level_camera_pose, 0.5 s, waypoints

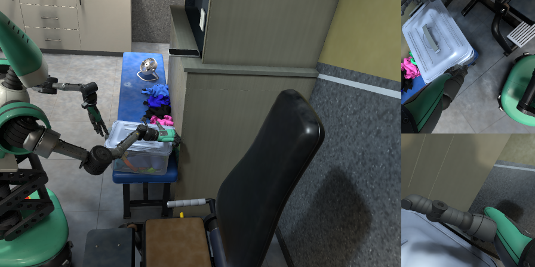R -8 1111 1412, 46 84 29, 85 -51 12, 35, tips 122 1 32, 21 52 123, 5 51 124, -11 45 115, -26 47 102. L -475 1063 1413, -60 80 -3, -80 -60 -4, 33, tips 55 -104 74, 26 -141 100, 5 -162 90, -18 -145 97, -39 -120 88. Base. Camera 1300, 7 59 80, 99 -11 0
R498778603546584529585449512035t500500500i500500500m500500500r500500500l500500500 L381766603440580497420440496033t500500500i500500500m500500500r500500500l500500500 B500500500

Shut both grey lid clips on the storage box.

R496779604545584529586450513019i499498499m501488490r500500501l505499498 L382767603438578496422438496029i500497496m499508512l500498496
